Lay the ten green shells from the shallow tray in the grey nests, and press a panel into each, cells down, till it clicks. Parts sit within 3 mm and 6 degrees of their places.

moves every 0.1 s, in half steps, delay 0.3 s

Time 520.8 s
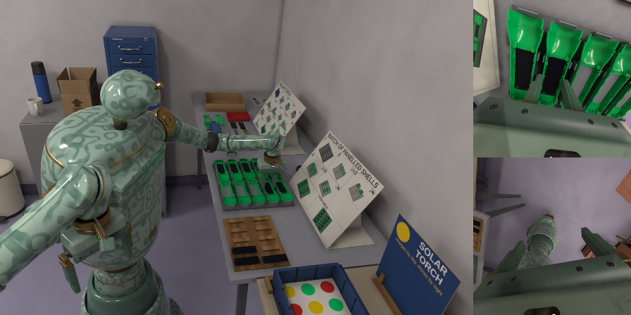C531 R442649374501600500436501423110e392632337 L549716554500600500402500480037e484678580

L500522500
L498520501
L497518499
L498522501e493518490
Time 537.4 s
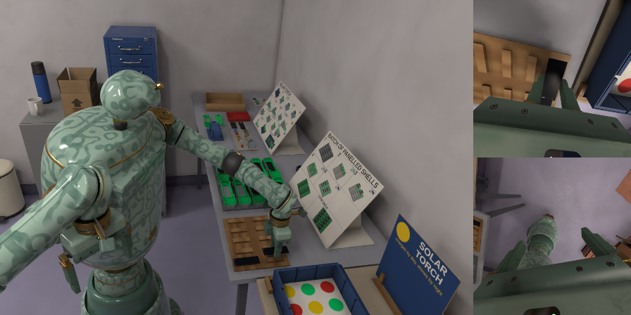C531 R442649374501600500436501423110e392632337 L546712458501600499517499401031e510668520

L460498627503562503500e470518619
L460500627502562504500e461516618
L460500626502562504500e453510615
L460502627503562501500e445506612
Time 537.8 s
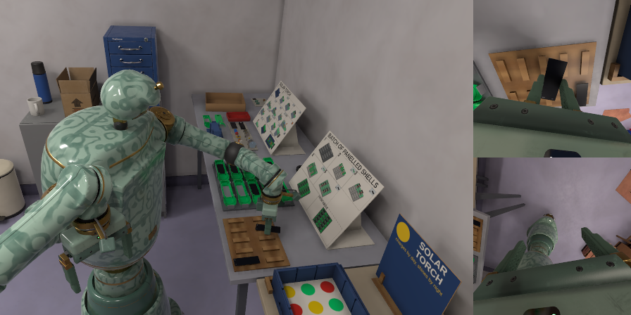C531 R442649374501600500436501423110e392632337 L540707479501600499480500402031e510668541

L460502627503562501500e437502607
L460502626503564501500e428498602
L460500627503564501500e419490597
L460500627503562501500e411482594
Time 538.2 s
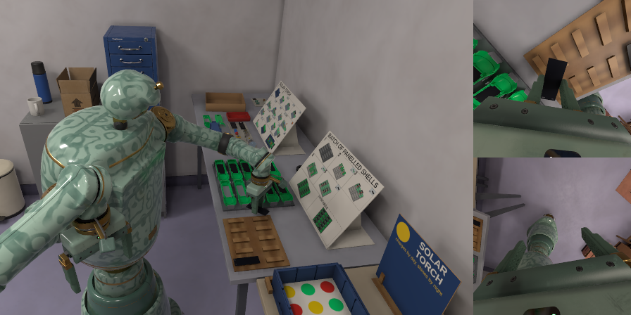C531 R442649374501600500436501423110e391632337 L532707505501600499440500420031e501671565

L461500623503560501500e408474586
L465504608503554501500e417470570
L472508588503542501500e431472553
L482512560503528501500
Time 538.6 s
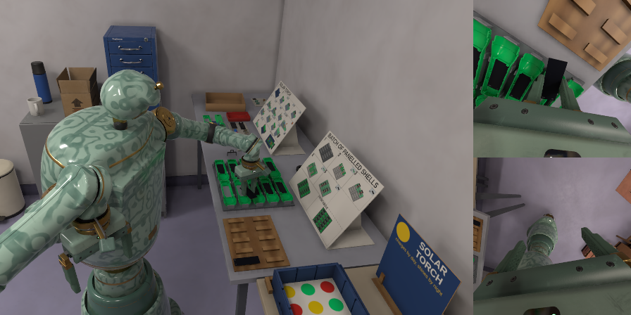C531 R442649374501600500436501423110e392632337 L524707531501600499411500454031e484670585

L489514535503518501500
L494512516
L499508507
hold
